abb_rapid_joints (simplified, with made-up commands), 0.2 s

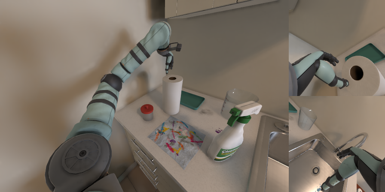R joints 142 91 -113 115 -108 78 -151, 488 -276 1163, 0 0 -100, 100 0 0, 81, tips 13 -10 103, 18 89 104, 3 90 105. L joints 81 73 -32 86 106 -123 85, 575 384 1184, 0 0 -100, -94 -35 0, 56, tips 13 -5 105, 18 -73 106, 4 -73 106. Torso joints 229. Base. Head 48 28. Camera 131 68 1372, 51 66 -55, 74 -67 -11
T_ROB_R: MoveAbsJ [141.8,90.5,-112.5,115.0,-108.3,77.6,-150.7], v10, fine, tool0;
T_ROB_R: g_MoveTo 80.6;
T_ROB_R: Set_thumb [12.6,-10.3,103.3];
T_ROB_R: Set_index [17.8,89.0,104.3];
T_ROB_R: Set_middle [3.4,89.6,105.3];
T_ROB_L: MoveAbsJ [81.4,73.3,-31.9,86.0,106.4,-123.1,84.7], v10, fine, tool0;
T_ROB_L: g_MoveTo 55.9;
T_ROB_L: Set_thumb [12.7,-5.0,104.7];
T_ROB_L: Set_index [18.2,-73.5,105.7];
T_ROB_L: Set_middle [3.5,-73.5,105.6];
Set_torso [228.8];
Set_base [0.0,0.0,0.0];
Set_head [48.2,28.1];

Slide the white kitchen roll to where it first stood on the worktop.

T_ROB_R: MoveAbsJ [141.9,90.6,-112.5,115.2,-108.3,77.7,-150.6], v10, fine, tool0;
T_ROB_L: MoveAbsJ [83.3,68.2,-33.3,81.3,101.9,-121.7,83.0], v200, fine, tool0;
T_ROB_L: g_MoveTo 56.1;
T_ROB_L: Set_thumb [12.8,-4.9,104.7];
T_ROB_L: Set_index [18.1,-73.7,105.7];
T_ROB_L: Set_middle [3.6,-73.6,105.6];
Set_base [0.0,-0.1,0.0];
Set_head [48.1,28.0];
